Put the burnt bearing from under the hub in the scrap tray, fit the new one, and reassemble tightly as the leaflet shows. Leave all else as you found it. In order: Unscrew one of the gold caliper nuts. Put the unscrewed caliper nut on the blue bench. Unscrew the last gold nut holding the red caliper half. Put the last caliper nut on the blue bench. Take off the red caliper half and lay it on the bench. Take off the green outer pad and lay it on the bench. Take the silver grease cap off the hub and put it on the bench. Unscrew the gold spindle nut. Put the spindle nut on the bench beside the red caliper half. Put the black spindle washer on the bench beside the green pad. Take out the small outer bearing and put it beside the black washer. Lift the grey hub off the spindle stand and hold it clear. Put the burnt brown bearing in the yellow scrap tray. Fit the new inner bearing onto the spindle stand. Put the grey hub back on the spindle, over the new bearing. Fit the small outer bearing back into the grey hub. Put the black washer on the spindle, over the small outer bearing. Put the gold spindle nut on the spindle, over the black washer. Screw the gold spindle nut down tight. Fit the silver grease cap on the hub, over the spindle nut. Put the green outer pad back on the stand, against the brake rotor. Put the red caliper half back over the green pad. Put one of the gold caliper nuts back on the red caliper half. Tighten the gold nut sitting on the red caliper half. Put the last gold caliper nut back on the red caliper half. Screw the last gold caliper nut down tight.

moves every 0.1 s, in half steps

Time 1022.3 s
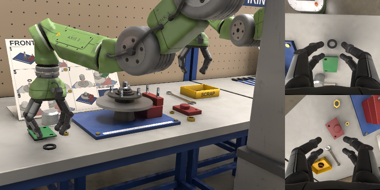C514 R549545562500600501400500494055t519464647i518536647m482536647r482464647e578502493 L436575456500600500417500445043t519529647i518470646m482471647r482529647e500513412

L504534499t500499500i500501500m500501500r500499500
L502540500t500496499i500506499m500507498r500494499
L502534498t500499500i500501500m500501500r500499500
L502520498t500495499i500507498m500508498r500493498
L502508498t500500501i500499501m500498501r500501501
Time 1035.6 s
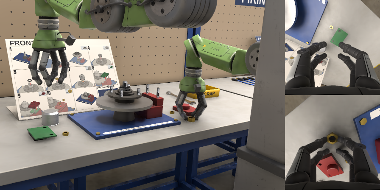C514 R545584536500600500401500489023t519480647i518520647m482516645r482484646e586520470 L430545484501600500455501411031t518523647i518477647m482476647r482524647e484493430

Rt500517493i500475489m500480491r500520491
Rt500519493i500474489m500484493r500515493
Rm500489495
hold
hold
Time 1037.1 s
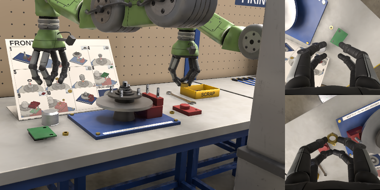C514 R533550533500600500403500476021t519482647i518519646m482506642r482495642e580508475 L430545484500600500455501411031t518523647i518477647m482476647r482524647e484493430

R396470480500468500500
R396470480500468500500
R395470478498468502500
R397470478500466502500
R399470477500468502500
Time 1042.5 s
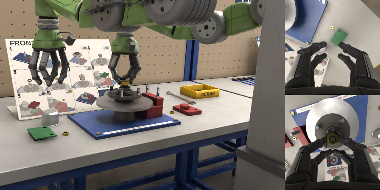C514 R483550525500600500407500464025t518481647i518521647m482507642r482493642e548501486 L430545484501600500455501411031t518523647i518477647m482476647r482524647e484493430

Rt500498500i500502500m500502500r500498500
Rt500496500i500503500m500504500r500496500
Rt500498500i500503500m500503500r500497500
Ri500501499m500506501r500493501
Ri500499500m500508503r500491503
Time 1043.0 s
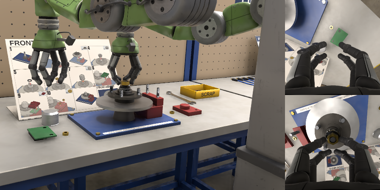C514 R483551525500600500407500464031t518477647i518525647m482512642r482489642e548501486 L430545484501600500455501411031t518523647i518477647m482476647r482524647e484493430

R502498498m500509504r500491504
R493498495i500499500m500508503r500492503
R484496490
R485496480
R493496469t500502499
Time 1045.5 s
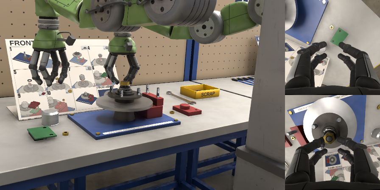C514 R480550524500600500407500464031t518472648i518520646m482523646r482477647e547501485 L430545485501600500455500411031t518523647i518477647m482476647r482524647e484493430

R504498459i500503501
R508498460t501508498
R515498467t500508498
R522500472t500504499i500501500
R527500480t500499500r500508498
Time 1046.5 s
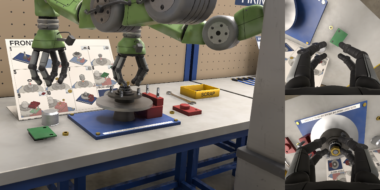C514 R488550517499600500407499463030t519477646i518523647m482530648r482479646e555504480 L430545484501600501455501410031t518523647i518477647m482476647r482524647e484493430

R502500538m500492499r500498501
R498500537m500488498
R491500530m500488498r500499500
R482498527
R477498520i500491499m500501500
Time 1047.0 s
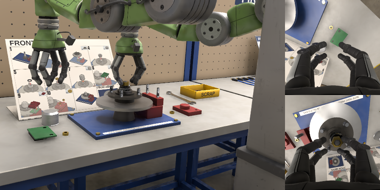C514 R486551524500600499407499463037t519477646i518530648m482520646r482477647e551502485 L430545484500600501455501411031t518523647i518477647m482476647r482524647e484493430

R475498510i500490499
R479500495i500490498
R483498482
R492498473i500500499
R496498464i500503500
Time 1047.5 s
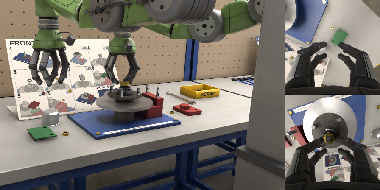C514 R480551524500600500407500463032t518472647i518519646m482522646r482477647e547500485 L430545485501600500455500411031t518523647i518477647m482476647r482524647e484493430

R504498459t500506499i500503501
R508498460t500508499i500502501
R515498469t500508499
R524500470
R529500477t500499500r500508498
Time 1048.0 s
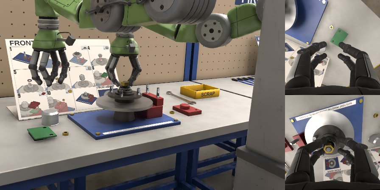C514 R483551516499600500407500463027t519479646i518523647m482522646r482471648e551503480 L430545484501600500455501411031t518523647i518477647m482476647r482524647e484493430

R528500487r500509498
R517498495r500508498
R508498499
Rr500500501
Rr500498501
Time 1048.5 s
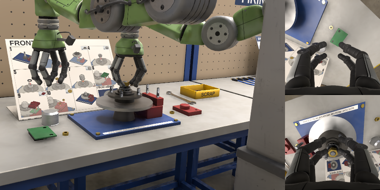C514 R487551514500600500407500463030t519477647i518523647m482522646r482479646e554505479 L430545484501600500455501411031t518523647i518477647m482476647r482524647e484493430

hold
hold
R511498506
R519498515
R516500526
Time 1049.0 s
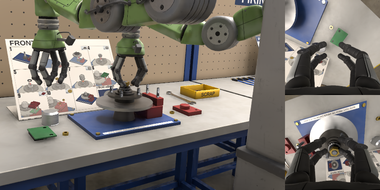C514 R488551516499600500407499463030t518477647i518523647m482527647r482478647e555505480 L430545484501600500455501411031t518523647i518477647m482476647r482524647e484493430

R511500533
R504502538m500492499
R496502537m500488498
R489498532m500487498
R482496527
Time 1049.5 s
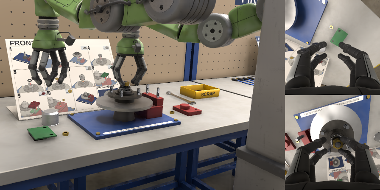C514 R487551523500600499407499463037t518477647i518530648m482522646r482478647e552503484 L430545484501600500455501411031t518523647i518477647m482476647r482524647e484493430

R477500520i500492498m500499500
R475500510i500490498m500503500
R479498495i500491498
R483498484i500493498
R492498473i500499500
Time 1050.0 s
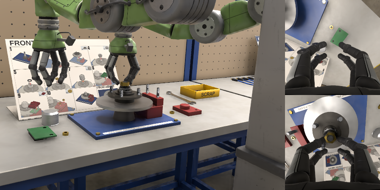C514 R481551525500600500407500464029t518475647i518520646m482522646r482478647e547500486 L430545485501600500455501411031t518523647i518477647m482476647r482524647e484493430

R496498464i500502501
R502498459t500506499i500503501
R508498462t500508498
R515498467t500508498
R524500470t500503499i500501500
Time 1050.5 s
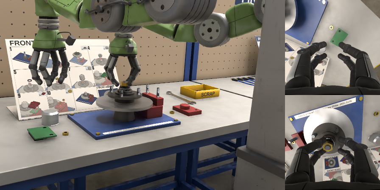C514 R482551517499600501407500463028t518478646i518522647m482523646r482471648e550503481 L430545484501600500455501411031t518523647i518477647m482476647r482524647e484493430

R529500477t500499500r500507498
R531500489t500498501r500509498
R527498504r500508498
R523500515r500504499
R514500526r500500501
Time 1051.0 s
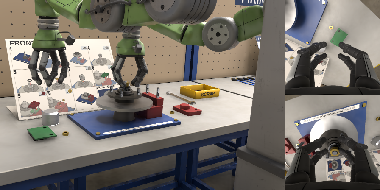C514 R488551515499600500407499463030t518477647i518523647m482526647r482479646e555505480 L430545484501600501455501410031t518523647i518477647m482476647r482524647e484493430

R510500535m500496500r500498501
R502500540m500492499
R498502537m500489498
R491500530m500488498
R482498527m500493499
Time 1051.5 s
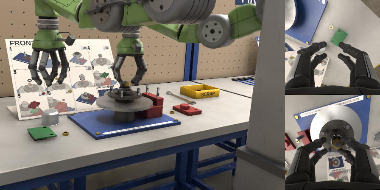C514 R487551523500600499407499463037t518477647i518530648m482522646r482478647e552503484 L430545484501600500455501411031t518523647i518477647m482476647r482524647e484493430

R477498520i500492499m500499500
R475500510i500490499m500503501
R479500497i500490498
R483498482
R489496471i500500499m500501500
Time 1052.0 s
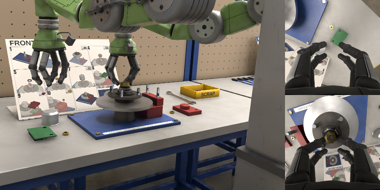C514 R481551525500600500407500464029t518475647i518520646m482522647r482477647e547501486 L430545485501600500455500411031t518523647i518477647m482476647r482524647e484493430

R496496464i500503501
R504498459t501506499i500503501
R508500462t501509498
R515498469t500508498i500501500
R524500470
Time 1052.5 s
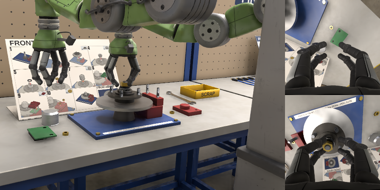C514 R482551517499600501407500463028t519478646i518522647m482523647r482471648e550503482 L430545484501600500455501411031t518523647i518477647m482476647r482524647e484493430

R529500477t500499500r500508499
R530500487r500509498
R527498502r500508498
R523498517r500504499
R517502528r500499500
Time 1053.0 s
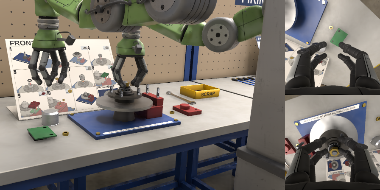C514 R488551515499600500407499463029t519478646i518523647m482526647r482479646e555506480 L430545484501600501455501411031t518523647i518477647m482476647r482524647e484493430

R510502535
R502502538m500492498
R496500537m500488497
R489498530m500488497
R484496527
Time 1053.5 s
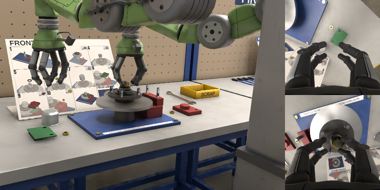C514 R487551523500600499407499463037t519478646i518530648m482522646r482478646e552503484 L430545484501600500455501411031t518523647i518477647m482476647r482524647e484493430

R482500513i500492498m500500501
R482500501i500490498m500503501
R489498496i500490498
Ri500493499
Ri500495499
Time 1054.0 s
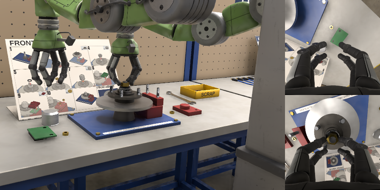C514 R483551525500600500407500463029t519478646i518522646m482522646r482478646e548502485 L430545484501600500455501411031t518523647i518477647m482476647r482524647e484493430

R504498497
hold
Ri500497499
hold
hold
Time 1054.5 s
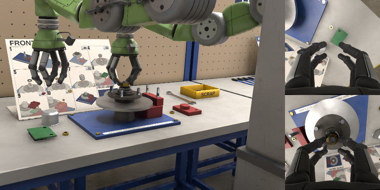C514 R483551524500600500407500464028t519477646i518521646m482523646r482478646e548502485 L430545484501600500455501411031t518523647i518477647m482476647r482524647e484493430

R493498497i500499499
R485498494i500499500
R485498482i500501500
R493498471i500503501
R500500462t500507499
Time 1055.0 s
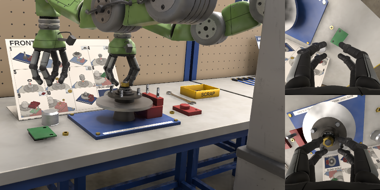C514 R481551521500600500407500463035t519471648i518522646m482523646r482478646e547502484 L430545484500600500455500411031t518523647i518477647m482476647r482524647e484493430

R508500460t499509498
R517498467t499509498
R524500470
R529500477t500499500
R530498487r500508499
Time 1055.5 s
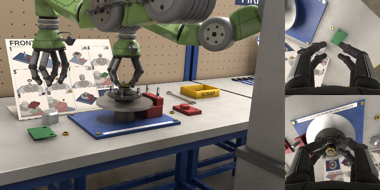C514 R485551515499600500407499463027t518479646i518523646m482523646r482474647e552505480 L430545484501600500455501411031t518523647i518477647m482476647r482524647e484493430

R527498502r500508499
R523500515r500503499
R516500526t500499501r500499500
R510502535
R504502538m500492499
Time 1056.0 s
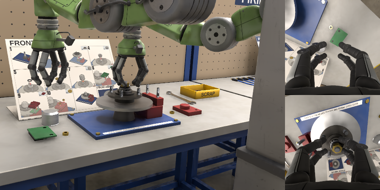C514 R488551520499600500407499463030t518477647i518523646m482531648r482477646e554505481 L429545484501600500455501410031t518523647i518477647m482476647r482524647e484493430

R497500535m500489498
R489498530m500488498
R482496527m500493499
R477498520i500492499m500499500
R475500510i500490498m500503500
